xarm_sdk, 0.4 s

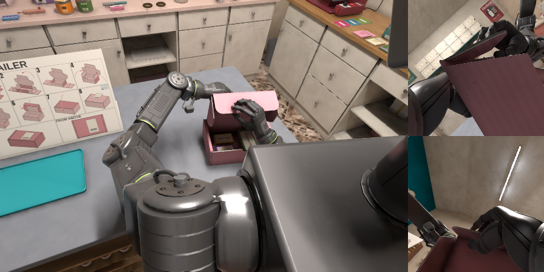R 491 24 202, 69 72 3, -4 0 100, 16, tips 11 25 104, 18 52 106, 1 54 105, -11 55 104, -24 55 93. L 582 24 145, 5 -56 -83, -8 82 -56, 10, tips 13 -27 104, 18 -49 105, 3 -50 105, -10 -51 103, -23 -53 91. Base. Camera -29 213 685, 65 -12 -75, -13 -99 5
right.set_servo_cartesian([491.3, 24.5, 202.1, 88.5, 1.6, 136.4])
right.set_gripper_position(165)
right.move_thumb(11.4, 24.6, 103.9)
right.move_index(17.8, 51.8, 105.5)
right.move_middle(0.7, 53.7, 105.2)
right.move_ring(-11.3, 55.2, 103.5)
right.move_little(-23.8, 55.4, 92.9)
left.set_servo_cartesian([581.7, 24.4, 145.0, -145.9, -0.1, -174.6])
left.set_gripper_position(101)
left.move_thumb(12.7, -27.4, 103.6)
left.move_index(17.8, -48.8, 104.7)
left.move_middle(3.1, -50.2, 105.1)
left.move_ring(-10.2, -51.2, 102.6)
left.move_little(-23.0, -52.8, 91.4)
base.move(0.0, 0.0, 0.0)

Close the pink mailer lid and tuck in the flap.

right.set_servo_cartesian([476.7, 24.4, 172.8, 92.3, -2.5, 136.4])
right.set_gripper_position(571)
right.move_thumb(12.1, 8.3, 104.5)
right.move_index(17.8, 71.1, 105.1)
right.move_middle(5.1, 76.9, 104.0)
right.move_ring(-8.3, 79.6, 99.0)
right.move_little(-20.2, 78.4, 89.0)
left.set_servo_cartesian([569.6, 24.7, 140.9, -145.9, -0.2, -174.6])
left.set_gripper_position(0)
left.move_thumb(14.8, -49.8, 94.6)
left.move_index(16.8, -37.1, 100.7)
left.move_middle(4.1, -43.9, 102.4)
left.move_ring(-10.2, -51.0, 102.6)
left.move_little(-23.0, -52.6, 91.5)
base.move(0.0, 0.1, 0.0)
